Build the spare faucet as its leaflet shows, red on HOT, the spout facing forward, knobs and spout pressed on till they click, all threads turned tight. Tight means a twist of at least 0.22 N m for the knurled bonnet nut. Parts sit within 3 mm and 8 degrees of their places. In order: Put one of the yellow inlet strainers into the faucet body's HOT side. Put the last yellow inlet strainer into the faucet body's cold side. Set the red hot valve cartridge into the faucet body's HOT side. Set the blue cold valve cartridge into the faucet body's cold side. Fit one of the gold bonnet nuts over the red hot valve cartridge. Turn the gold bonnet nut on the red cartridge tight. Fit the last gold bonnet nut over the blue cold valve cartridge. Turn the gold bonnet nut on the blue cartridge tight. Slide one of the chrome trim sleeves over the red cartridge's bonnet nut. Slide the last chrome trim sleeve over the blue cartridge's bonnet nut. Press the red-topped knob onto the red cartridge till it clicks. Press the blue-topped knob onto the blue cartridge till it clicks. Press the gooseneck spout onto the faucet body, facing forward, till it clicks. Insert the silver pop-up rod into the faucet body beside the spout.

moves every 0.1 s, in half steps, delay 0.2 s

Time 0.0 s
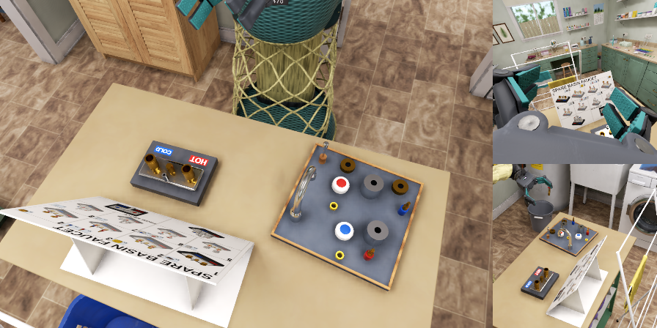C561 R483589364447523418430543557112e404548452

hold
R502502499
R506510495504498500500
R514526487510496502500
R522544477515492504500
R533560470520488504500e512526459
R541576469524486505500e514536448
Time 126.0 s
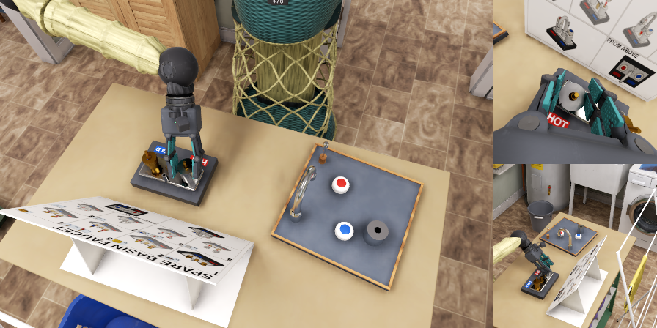C561 R455685354496577436400500506052e354629454

hold
hold
R502470499
R508440499500496500500
R533424490500490500500e510468489
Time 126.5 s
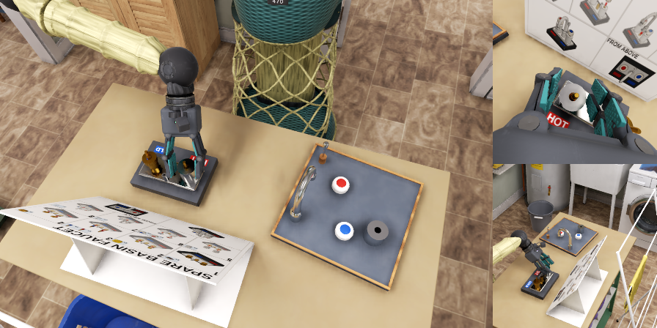C561 R455684354496577436400500506055e354628454

R559424480500486500503e526468466
R581436470500486500500e542466446
R594448466498486501500e554468434
R598462465498488501500e559472432
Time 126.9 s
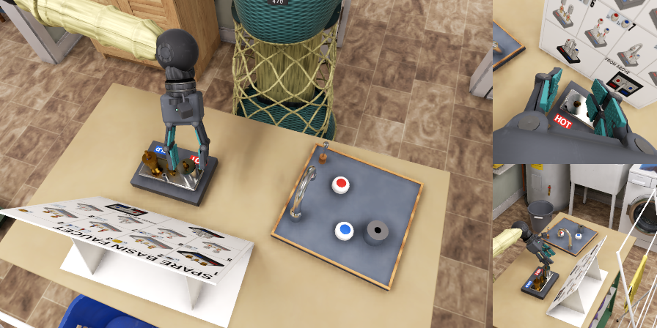C561 R463668351502577436400501498058e360620447

R602472463499488498500e568480428
R604480462499488498500e571486429
R604486464500488500500e574488431
R604490464498490501500e576490435
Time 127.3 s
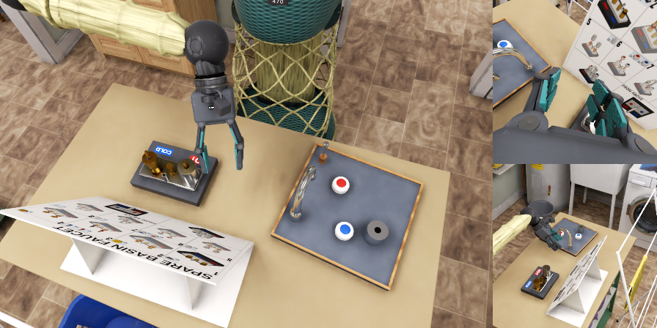C561 R485660343508577436401501489058e374615431

R606494463497490499503e580492438
R606500463497490499500e580500440
R604506464499490498500
R604512462499490498500
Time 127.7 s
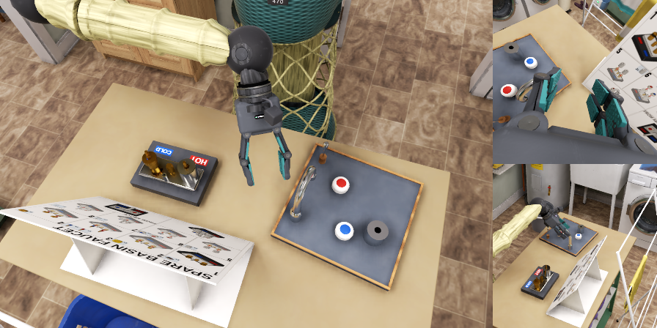C561 R509659335513577437402501481061e392613417

R604518462498490501500
R603524465498488501500
R601530466499488498500e582526459
R596538465499488498500e579534462
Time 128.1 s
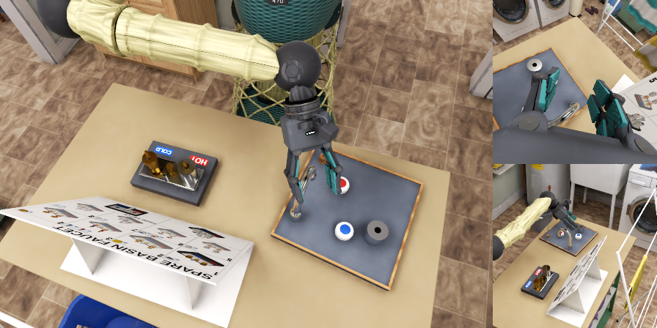C561 R532662327517577438404500474061e412614405

R592548465497488499500e575538466
R585560469497486499500
R572568474497486499500
R547566483497488499500
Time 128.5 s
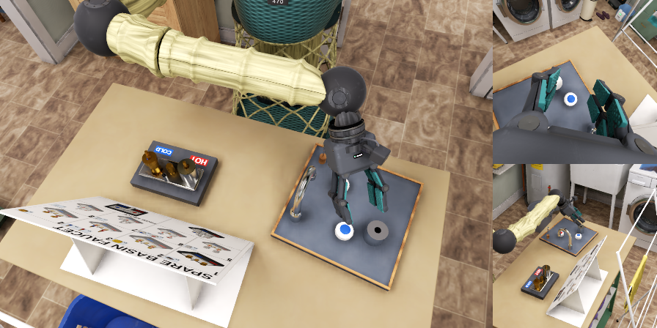C561 R553671319523576440406501465061e429622398

R525556491497490499500
R507532497
R502510499
hold
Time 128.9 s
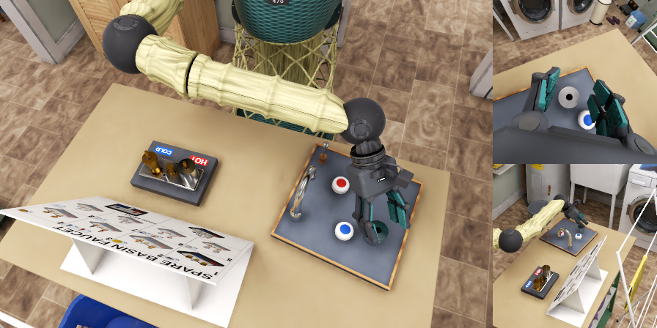C561 R562684316528576441410501457061e435629395

hold
hold
R498500501
hold
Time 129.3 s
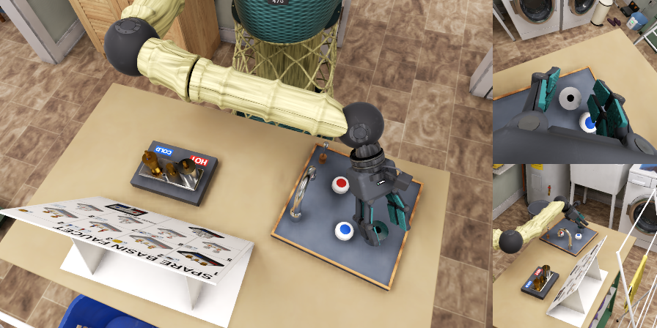C561 R563684316529575441410501457061e435629395

R498500501
hold
hold
hold
R502514499
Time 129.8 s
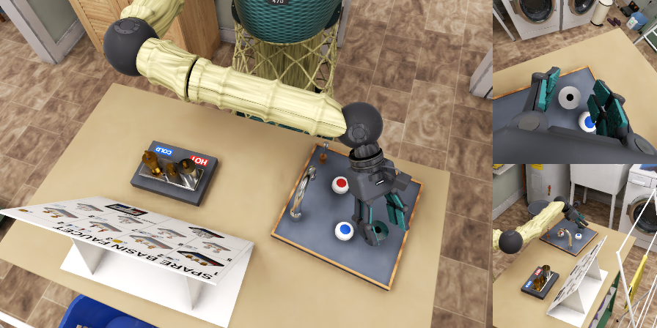C561 R562684316529575441410501457061e434629395

R502528499
R502532499
R500528500500500500492
R500518500
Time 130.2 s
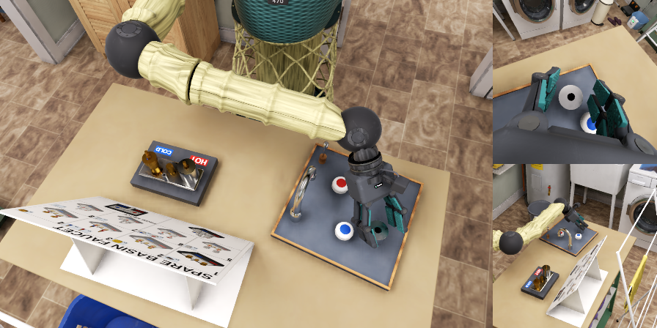C561 R563689315529575441410501457061e435632395

hold
hold
R501500502500500500488
hold
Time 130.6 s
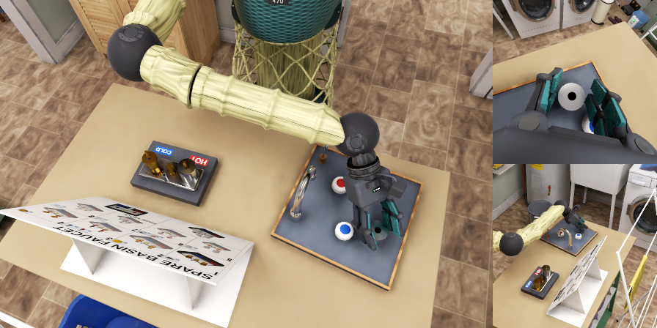C561 R562691315529575441410501457053e435633395

hold
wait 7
R498474501500502500500
R490446502500506500500
R474422510500510500500e482458508
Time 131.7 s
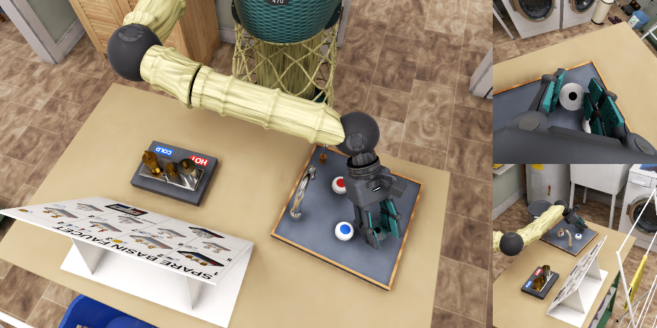C561 R562691316529576441410501457043e435632395

R459412516500512500500e465456514
R442412522500512500500
R430420525501512502500
R418430528503514501500
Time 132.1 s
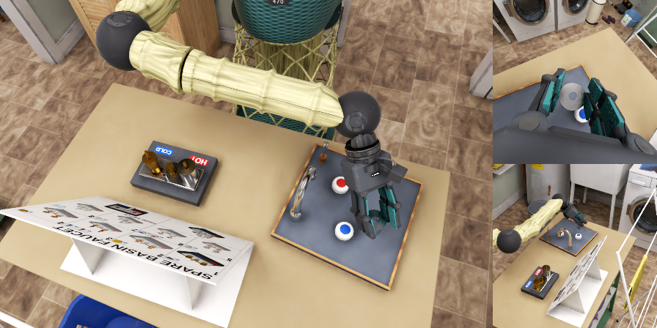C561 R555674318524575439407501464043e428622398

R413440530502514499500
R407448531500512500500
R404458535500512500500e420478542
R400464536500512500500e419484545
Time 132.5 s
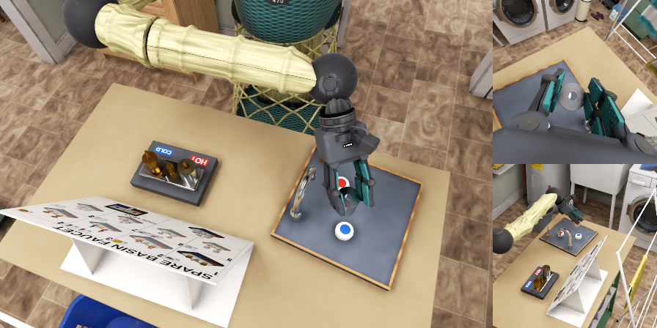C561 R537659324518576437404501474043e412613406

R400468536501510502500e421484549
R398472537503510501500e421484553
R398478537503512501500e422492555
R396482536500512500500e421496559
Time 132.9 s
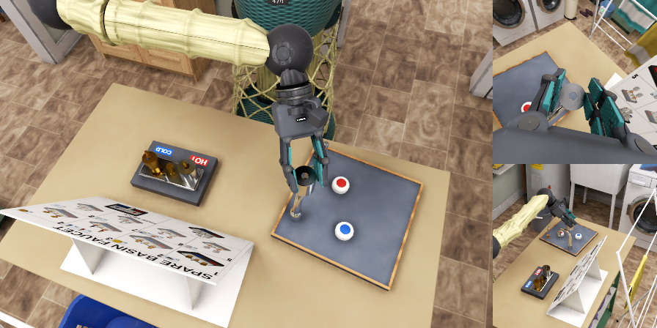C561 R516651332513575436402501481043e394609417

R396488538500510500500e421500564
R396492538503510501500e424502565
R395494539503512501500e427504568
R394498537501512502500e429508571
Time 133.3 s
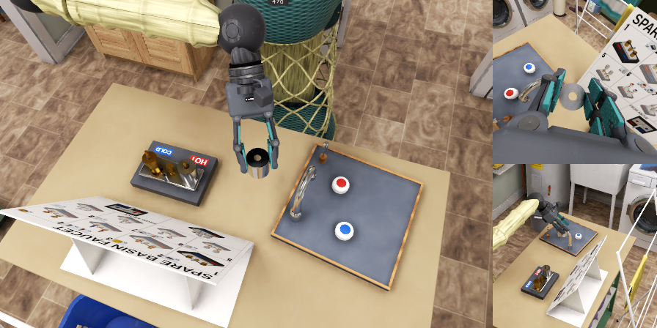C561 R493648341508575435401501489043e377609430

R394502537501512502500e431514575
R395506539500512500500
R396510538500512500500
R396514538501512502500
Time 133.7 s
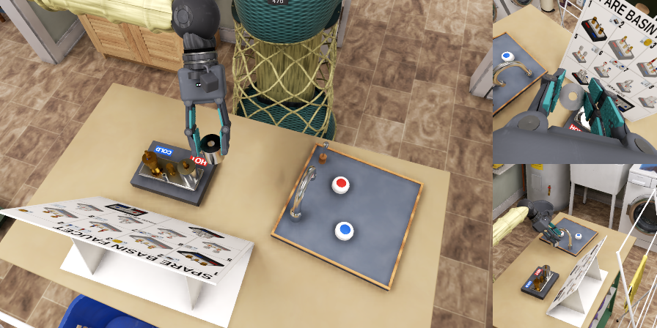C561 R470647349502576434400501498043e361612447

R400518536503514501500e447526577
R404526535503514501500
R413532530500514500500
R429536528500514500500
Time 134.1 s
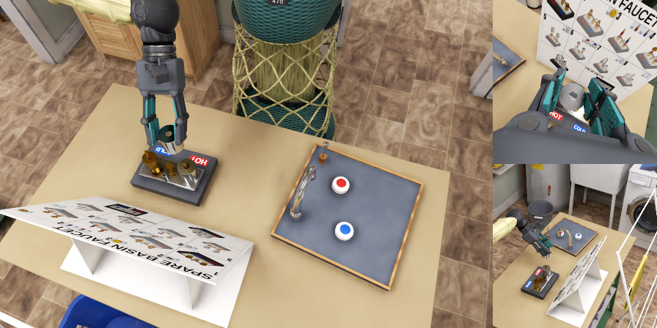C561 R447651357496576435400501508043e349617465

R442540522501514502500
R463542515501512502500
R479540507500510500500
R491530504500506500500
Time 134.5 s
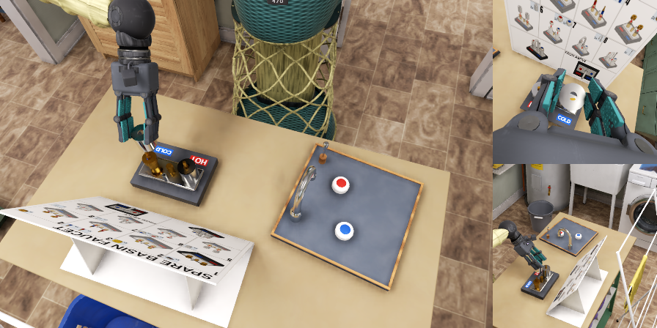C561 R432659362489576435402501518043e344622475

R499518503
R503508501
hold
hold
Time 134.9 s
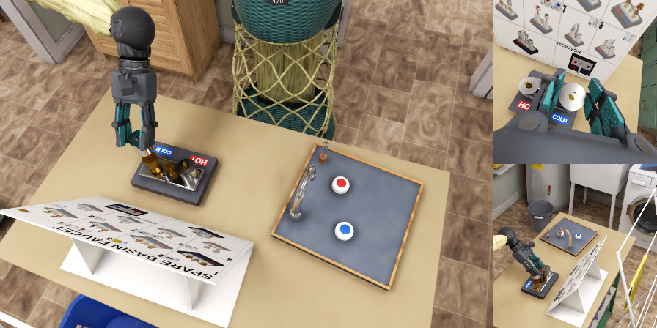C561 R430665363487576436402501521043e344624476

hold
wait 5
R502506499501500502500
R500512500
R500514500e501510497
